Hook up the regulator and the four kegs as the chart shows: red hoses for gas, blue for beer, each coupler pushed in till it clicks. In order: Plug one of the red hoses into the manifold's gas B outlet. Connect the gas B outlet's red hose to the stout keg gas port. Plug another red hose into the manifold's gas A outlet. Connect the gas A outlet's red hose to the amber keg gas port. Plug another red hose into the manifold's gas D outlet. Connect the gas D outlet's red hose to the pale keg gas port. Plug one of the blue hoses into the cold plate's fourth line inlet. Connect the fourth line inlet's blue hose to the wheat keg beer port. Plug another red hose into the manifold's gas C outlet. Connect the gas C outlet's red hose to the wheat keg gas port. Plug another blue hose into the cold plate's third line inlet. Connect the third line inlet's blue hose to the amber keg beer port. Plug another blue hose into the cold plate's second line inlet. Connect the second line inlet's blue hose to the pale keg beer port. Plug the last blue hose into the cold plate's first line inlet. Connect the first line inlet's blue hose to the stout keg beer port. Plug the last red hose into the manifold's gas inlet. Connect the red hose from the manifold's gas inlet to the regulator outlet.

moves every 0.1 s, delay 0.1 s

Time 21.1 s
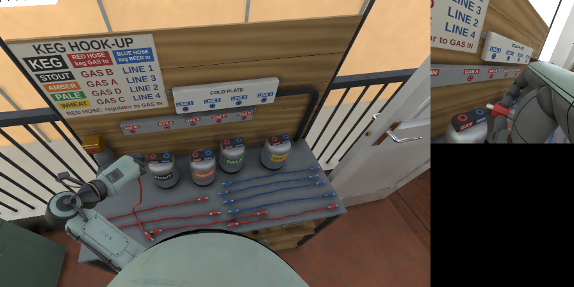C551 R430660352507584554573459554006t522537629i524572630m508554575r486552567e471662260

R549509516493508509500t501510496i501492496
R549509516494508509500t502511495i502491496
R549509517494508510500t502512495i502489495
R547509519495508509500
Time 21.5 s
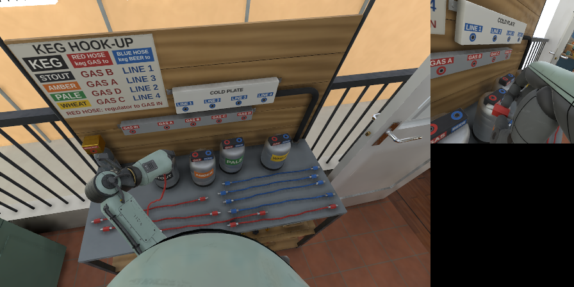C551 R452665359500590544584476548005t522538628i524572630m508554575r486552567e480663261

R543508524496509508500t502513495i502489495
R536508530496511507500
R528508536497512506500
R521507539498512505500
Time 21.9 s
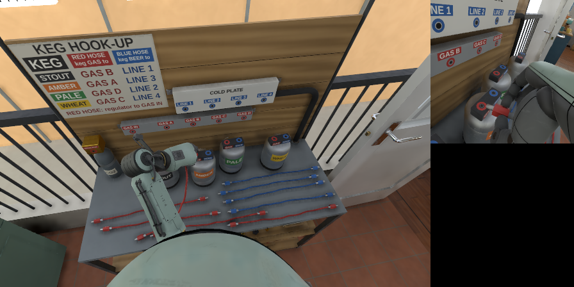C551 R469669370494592538593491536005t521538629i525571629m508554575r486552567e484663267

R516506541499512504500
R513505540499512503500
R511504540499511502500
R507503537500508502500
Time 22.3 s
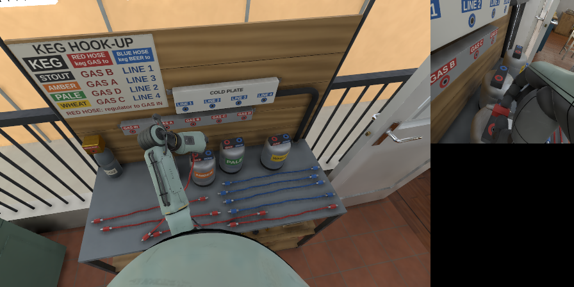C551 R477672388495593537598498519005t521539629i525571629m508554575r486552567e481657283

R501501531500505501500
R498499521
R497499510501500500500
Rt503511495i501490496
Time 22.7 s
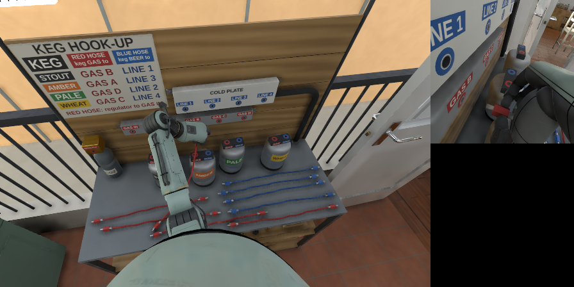C551 R478673399496593536599500512005t521539629i525571629m508554575r486552567e479651295

Rt502507497i500494498
Rt502506498i500496499
hold
Rt502506497
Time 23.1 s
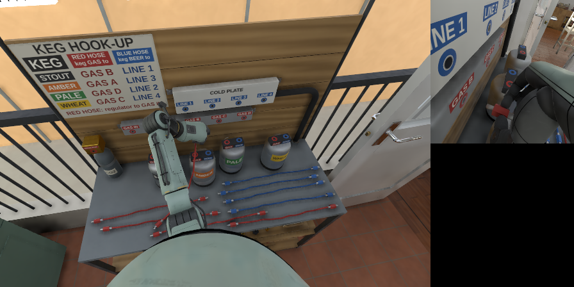C551 R477673400495593537599500512006t522538629i524572630m508554575r486552567e479651295

Ri501495498
R500499500
R498498506502496500500
R496498515504491501500
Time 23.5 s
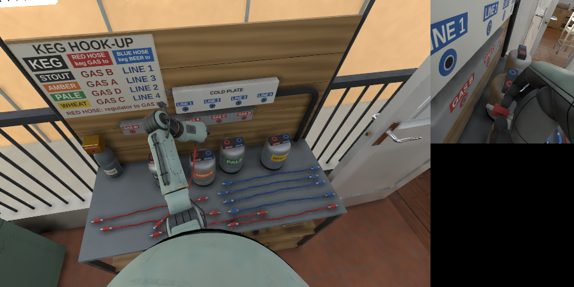C551 R477672400495593538599500513006t522538629i524572630m508554575r486552567e479651295

R495498519504491501500
R496498518503494500500t501508497i501493497
R497499513t501509496i501492496
R498499508t501510496i501491496
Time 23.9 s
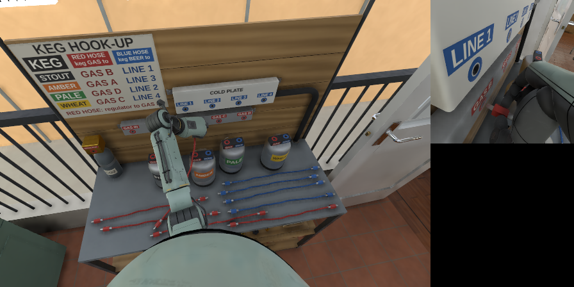C551 R475672408490591541597499524006t522538629i524572630m508554575r486552567e479650296

R498499506500501501500t501508497i501493497
R499499505500503501500t501506497i501495498
R499500504t502507497
Rt502508496i501493497
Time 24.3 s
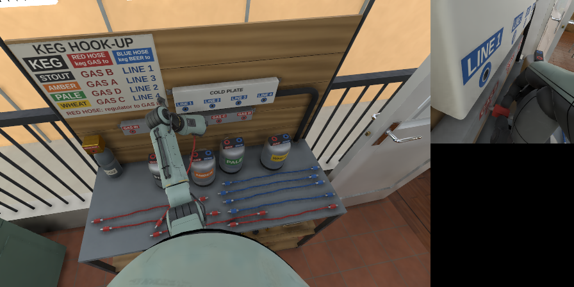C551 R475672410491591541598500521006t521538629i524571630m508554575r486552567e478648299

Rt502510496i501492496
Rt503511496i502491496
Rt503513495i502489495
R498500503501500500500t503519491i503484491m500500501
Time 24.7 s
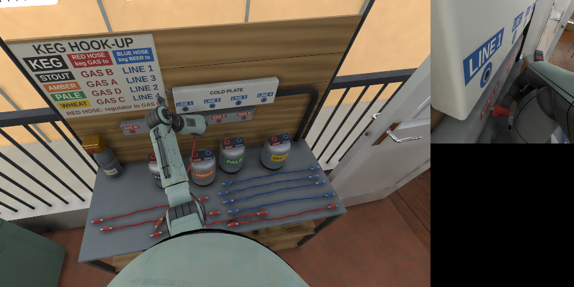C551 R474672411491591541598500521005t521539628i524571630m508554575r486552567e478648299

R497500505501501500500t504520490i504482490
R497500507501502500500t504521490i504481490
R497500508501502500500
R496499508500502500500
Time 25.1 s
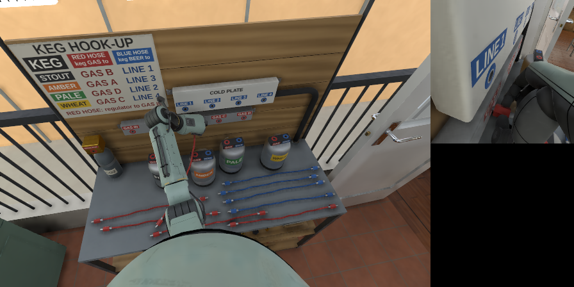C551 R474672412492590543598500519003t520540628i524571629m508554576r486552567e478647300

R495500510500503500500
R495500510
hold
R496499504
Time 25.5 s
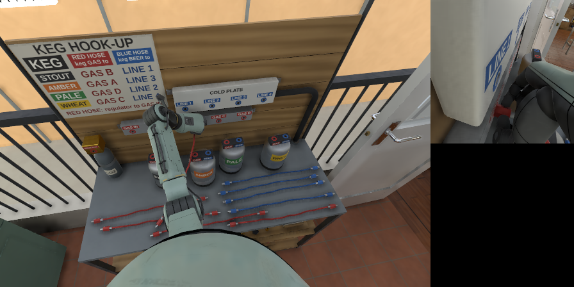C551 R474672414493590543599500515003t519540628i524571630m508554576r486552567e476645303

R497499501500498500500
R499500499
R500500498499498500500
R500499497499498499500
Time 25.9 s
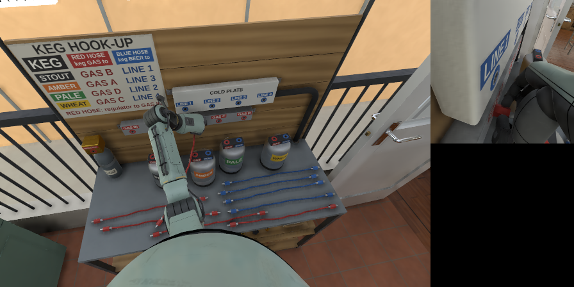C551 R474672413492590543599500517003t520540629i524571630m508554576r486552567e477646301

hold
R499500498500500500500
R500500498
Rt503518490i504483491
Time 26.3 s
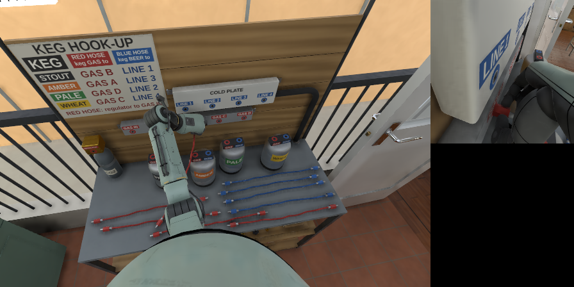C551 R474672412492590543598500518003t521540629i524571630m508554576r486552567e477647300

Rt501509496i501492496
Rt499500500i500499500
Rt500499500i500501500
hold
Rt500500499i500500499
R500500499t500499499i500501499
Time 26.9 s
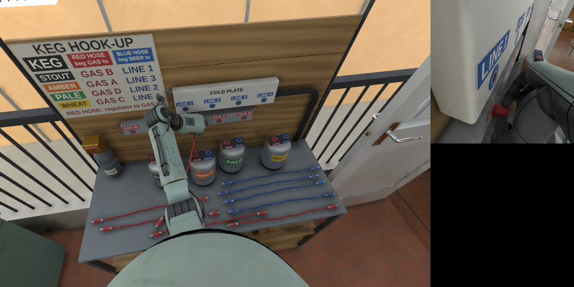C551 R474672412492590543598500519006t521538629i524573630m508554576r486552567e477647301

Rt500495500i499505500m500499502r500499502
Rt501493501i499507500m500499507r500498506
Rt501496500r500497508
Ri500502500m500500507r500498508
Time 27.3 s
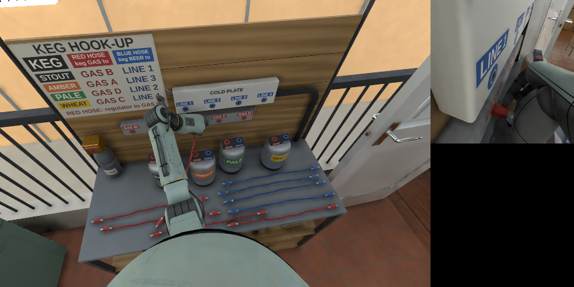C551 R474672412492590543598500518014t522533629i523579630m508553580r486550571e477647301

Rm500500507r500499506
Rt500501500
Rm500500504r500500502
hold
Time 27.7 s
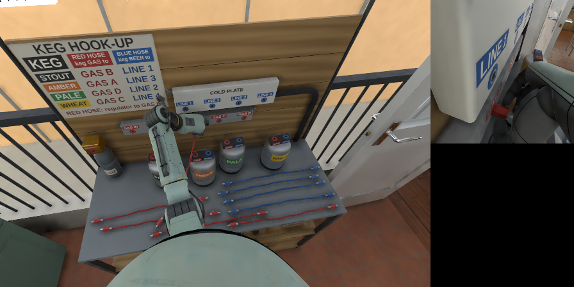C551 R474672412492590543598500518014t522533629i523580630m508553588r486548579e477647300

R500492498r500500501
R500481495
R502473488
R504470480
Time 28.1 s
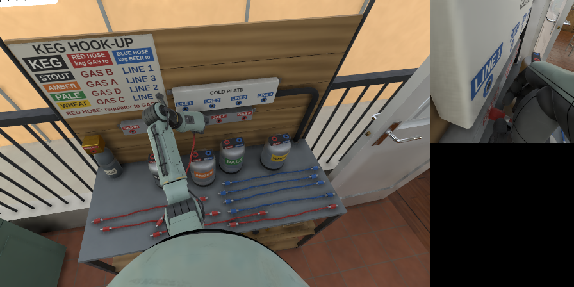C551 R474666410492590543598500518014t522533629i523580630m508553589r486548580e477647300

R503476472500496500500
R500485466499491499500
R497497468499487499500
R493508475499484499500
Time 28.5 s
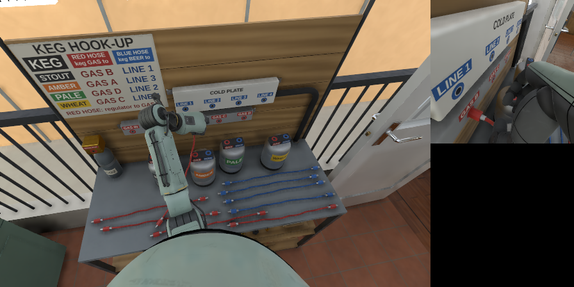C551 R475657398489590542596499527014t522533629i523580630m508553589r486548580e479651294

R491515481499482499500
R491516483499481499500
R491516483499482499500
R491515483500482499500
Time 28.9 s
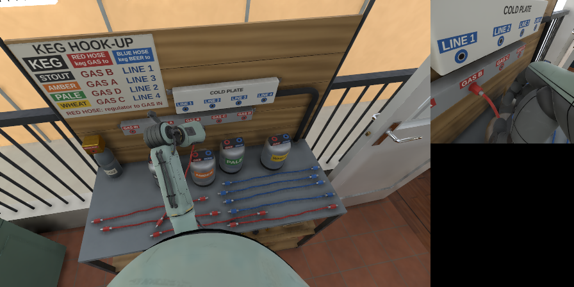C551 R471663388479591536585498553014t522533629i523580630m508553590r486548580e484658281

R491515483500482499500
R492516483499482499500
R492516484499482500500
R491515484499481500500
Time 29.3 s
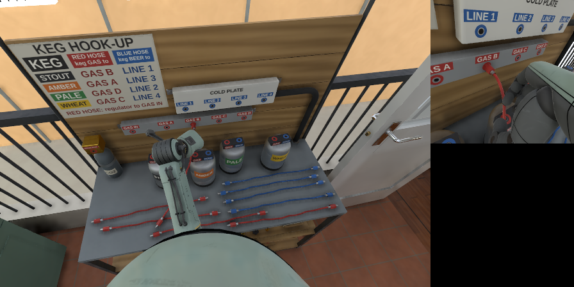C551 R466670381472592529567497574014t522533629i523580630m508553590r486548580e489663270

R491515484500481499500
R492515484500482499500
R491515484499482500500
R491515484499482500500
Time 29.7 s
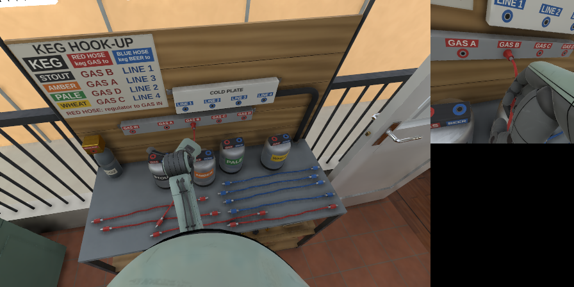C551 R462677373467592519543497590014t522533629i523580630m508553590r486548580e493665260

R491515484499482499500
R491515484500482499500
R491515484500482500500
R491515484499482499500
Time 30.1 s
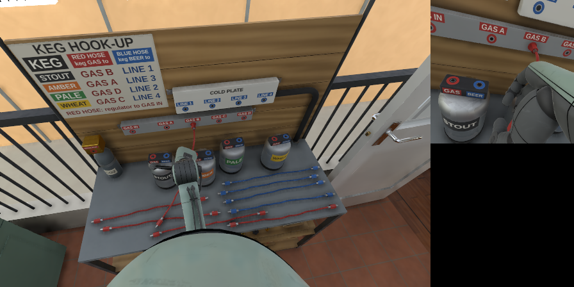C551 R458684365464593508516497599014t522533629i523580630m508553590r486548580e496666253

R491515484499482499500
R490515484499482500500
R490515484499482499500
R491516483499482499500
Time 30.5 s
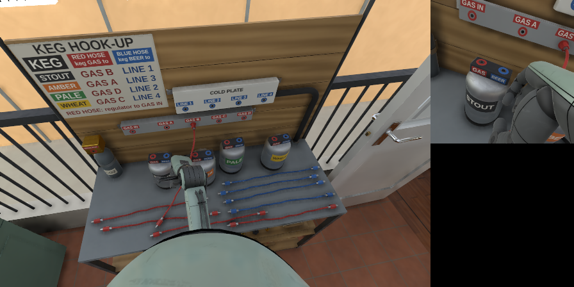C551 R453691358465594497488498599014t522533629i523580630m508553590r486548580e497666250

R490516482499482499500
R489517481499482499500
R487518480499481500500
R487520479499482500500
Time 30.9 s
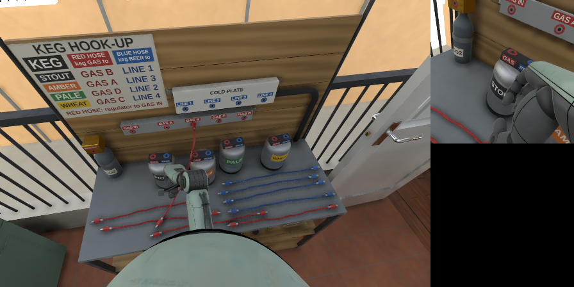C551 R449698349470594487460500592014t522533629i523580630m508553590r486548580e497667248

R486522476499482499500
R485525474499482499500
R486530477499484499500
R489535481499487499500
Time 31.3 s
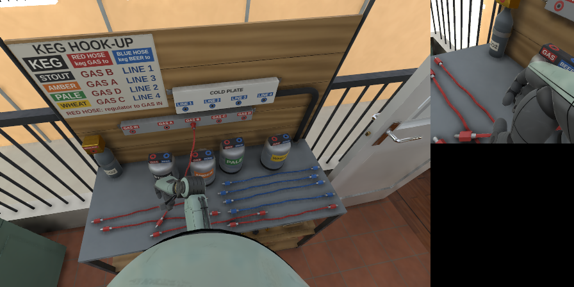C551 R443709338476595478437502577014t522533629i523580630m508553590r486548580e498667247

R493534487499492500500
R497530493500496501500
R499519498
R500507500500500500500
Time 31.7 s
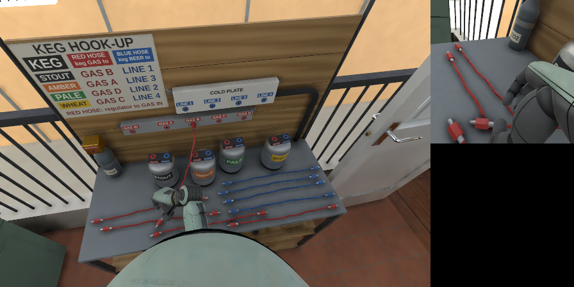C551 R440723332479594475428502569014t522533629i523580630m508553590r486548580e498667246

hold
R500499500
hold
hold
R497506496503496501500
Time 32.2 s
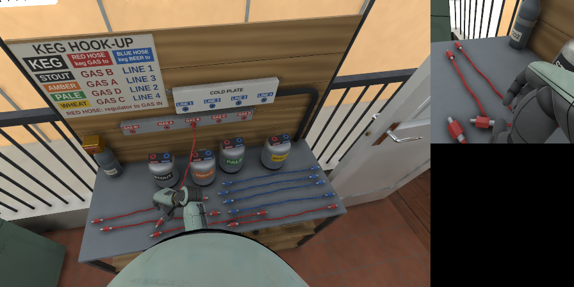C551 R440724333479594475428502570014t522533629i523580630m508553590r486548580e498667246

R494513492506492502500
R493517489507490502500
R493517490506489502500
R495517492504492502500
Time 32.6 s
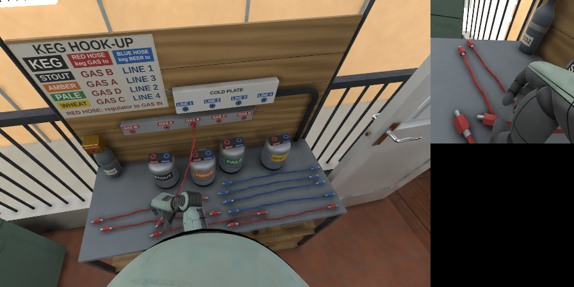C551 R438730329479596480420495560014t522533629i523580630m508553590r486548580e498667244

R498516496503496501500
R500513498
R500510499
R500506500
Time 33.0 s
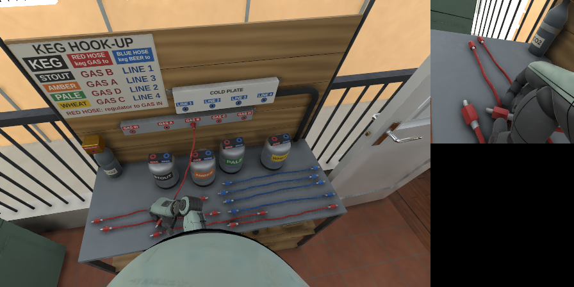C551 R437736328479596482417492555014t522533629i523580630m508553590r486548580e498667244

hold
hold
hold
R500500500t500501500i500499501
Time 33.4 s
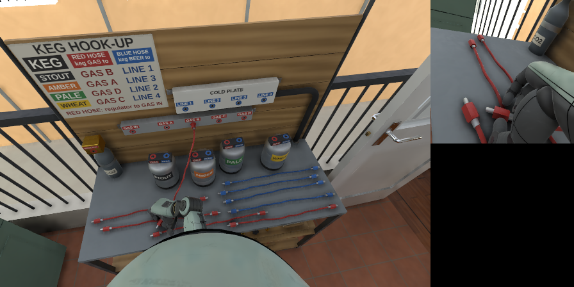C551 R437737328479596482417492555014t522533629i523580630m508553590r486548580e498667244

R500501500t500504500i500496501
R500502500i500495500
R500502500t500504500i500495500
R500502500t500498500i501494500
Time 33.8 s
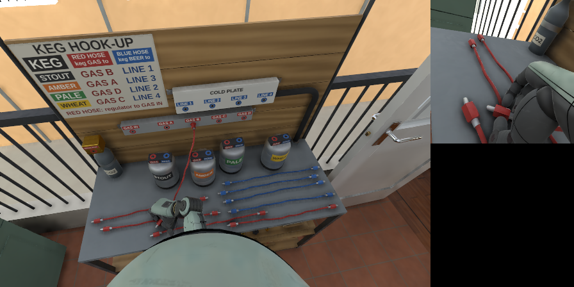C551 R437738328479596483417492555009t522536629i523577631m508553590r486548580e498667244

hold
Rt500500499i500498499
Rt501506497i501495497m500500497r500500497
Rt501511496i501491495m500499496r500500496
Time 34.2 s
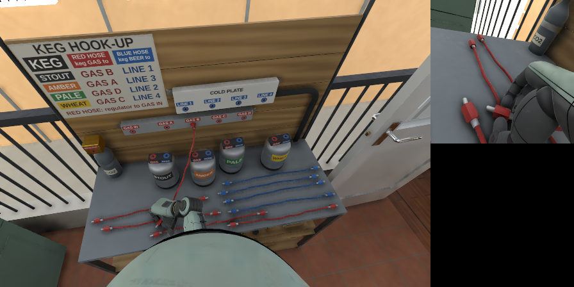C551 R436738328479596483417492555008t522535629i524574631m508553589r486548580e498667245

R501498499t501512495i502488494
R500485500t501511496i502490496m500500496r500500497
R500472500502500499500m500500496r500500497
R500463500506500496500t502511495i502491496m500500496r500500497
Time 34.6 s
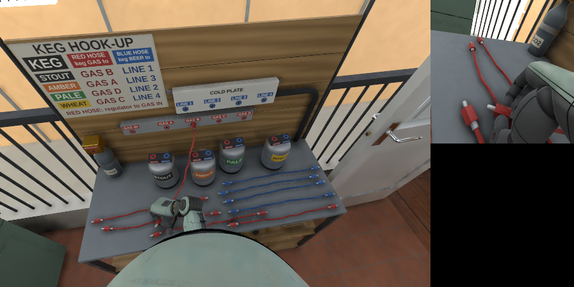C551 R437733328479596483417492555004t522539628i525570629m508552584r486549575e498667244

R500458499509501493500m500500496r500501497
R499456499511502491500m500500496r500501497
R499457499513502489500
R500459499514502489500m500501497r500501497
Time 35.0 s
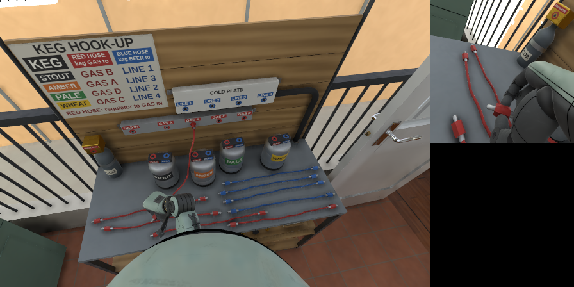C551 R437715328491600498417493556003t522539628i525571629m508552579r486550571e501666237

R500459500514502489500
R500459502514502489500
R499460505515502489500m500501498r500501498
R498462508514503489500
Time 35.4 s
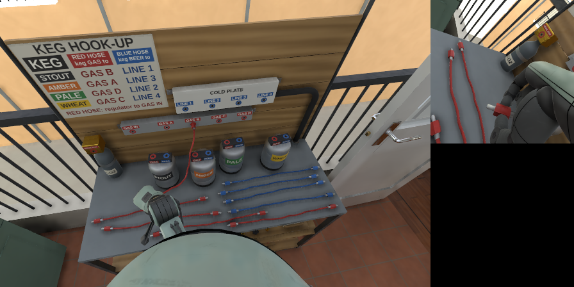C551 R438696330508597521418494557004t522539628i525571629m508553577r486550569e504666234

R497464512514503489500
R496466518514502488500
R495468522514502488500
R495470527514502488500
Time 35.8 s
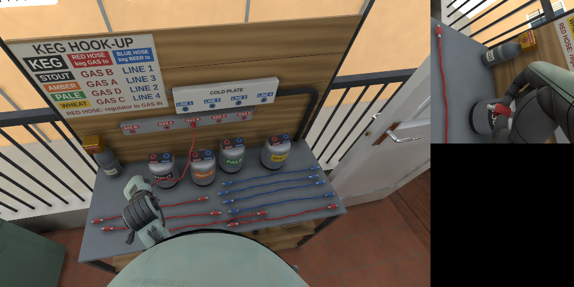C551 R437680337525588541420495559004t522539628i525571629m508554575r486551567e502667240

R495471531515502488500
R494472532515502489500
R493472533514502489500
R494472534514502489500
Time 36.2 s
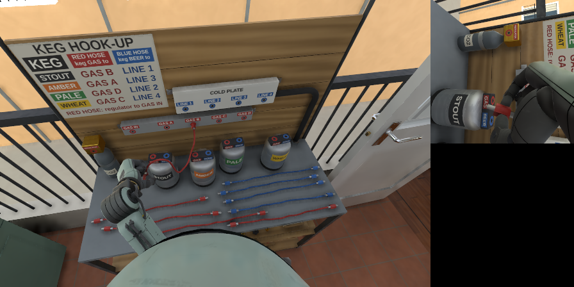C551 R436666351541571557421496561004t522539628i525571629m508554575r486551567e493666249

R494474535515502489500
R493481537515502489500
R493489540514502490500
R493504540510501492500
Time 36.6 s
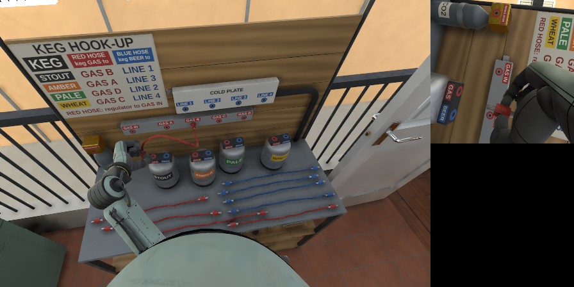C551 R433655368554549569423496564004t522539628i525571629m508554575r486551567e483665258

R493518537507500495500
R494526531505500497500
R496529523
R498528513501499500500
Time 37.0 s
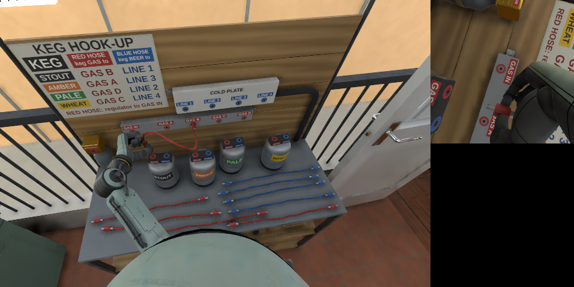C551 R430662384559538572424495565004t522539628i525571629m508554575r486551567e478662264

R500524505
R501515501
R500506499500499500500
R500502499
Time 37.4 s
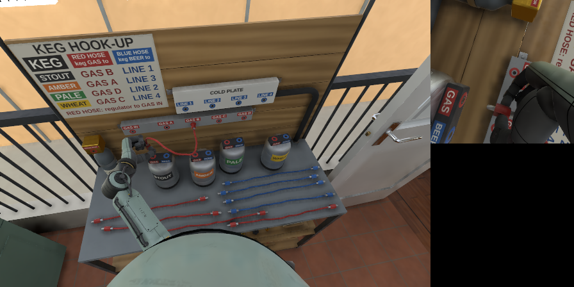C551 R430670386558537572423495564004t522539628i525571629m508554575r486551567e479662265

hold
hold
hold
R502510500499500501500
R503520500498500501500
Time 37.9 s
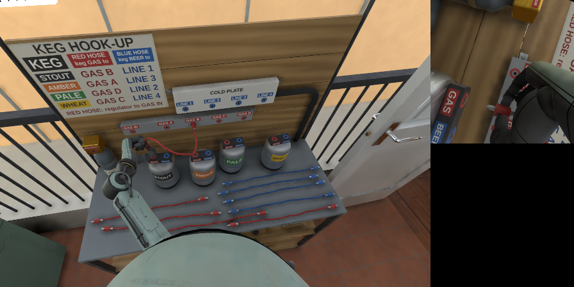C551 R430670386558537573423495564004t522539628i525571629m508554575r486551567e479663264

R502522500498500501500
R501517500
R501512500
R500507500
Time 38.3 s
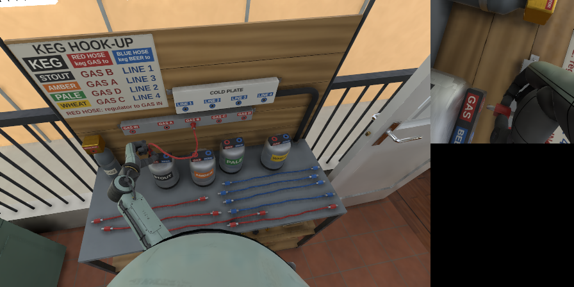C551 R431679386557540572423495564004t522539628i525571629m508554575r486551567e480663264

R500505500500500501500
R500505500500500502500
hold
R501503499500500500500
